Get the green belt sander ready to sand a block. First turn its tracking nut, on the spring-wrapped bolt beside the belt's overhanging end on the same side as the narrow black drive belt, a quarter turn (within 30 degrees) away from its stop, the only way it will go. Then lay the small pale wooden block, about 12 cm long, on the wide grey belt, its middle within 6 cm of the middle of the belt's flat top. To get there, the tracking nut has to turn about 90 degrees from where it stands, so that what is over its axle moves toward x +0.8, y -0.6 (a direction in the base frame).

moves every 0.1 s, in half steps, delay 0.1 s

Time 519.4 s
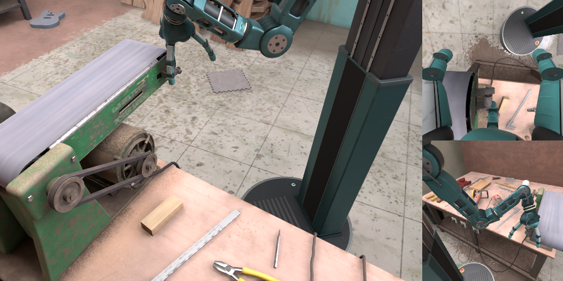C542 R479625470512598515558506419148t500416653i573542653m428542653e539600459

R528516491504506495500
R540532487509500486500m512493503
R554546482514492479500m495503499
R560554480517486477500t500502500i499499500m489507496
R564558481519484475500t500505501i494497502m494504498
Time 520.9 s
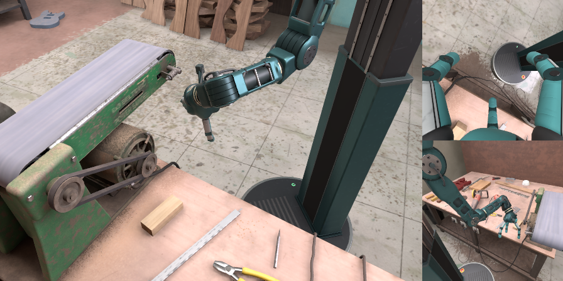C542 R496656440512586550590512458128t500428653i564537653m438536653e554604448

R476512395480476510500t500506500i496498500m503498500
R482510393479478509500t500502500i497498500m503498500
R486508393477478510500t500505500i494496500m503498500
R489508393477480510500t500507500i496498500m503498500
R491504396476482511500t500505500i494497500m504498500
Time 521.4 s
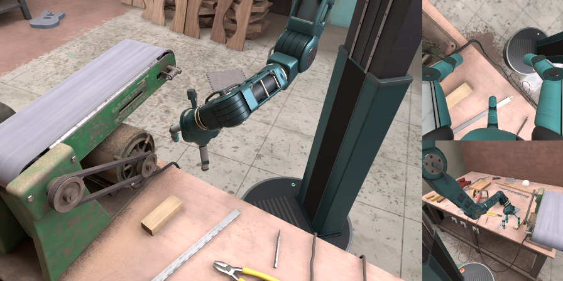C542 R490659412495593535596515476116t500433653i558533653m443533653e551600438

R488498401473484511500t500507500m504498500
R485494414473486511500t500507500i496498500m506496500
R474488437474492512500i496498500m504498500
R471486459480496513500t500506500i493496500m506497500
R472486476483500511500t500505500i490494500m509495500
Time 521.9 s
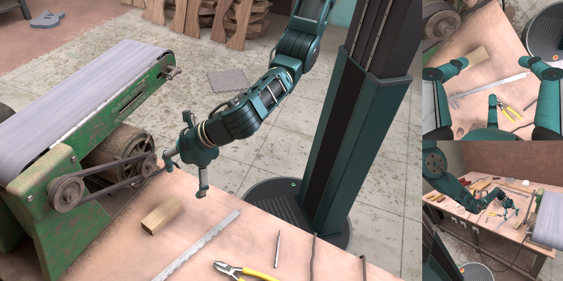C542 R485659387482598512597520485099t500444653i551530653m449529653e550597431

R478490484486500508500t500506500m509495500
R488494494t500503500i496498500m504498500
Ri498499500m502499500
Rt500509499i487493498m512493498
Rt500501500i499499500m501499500
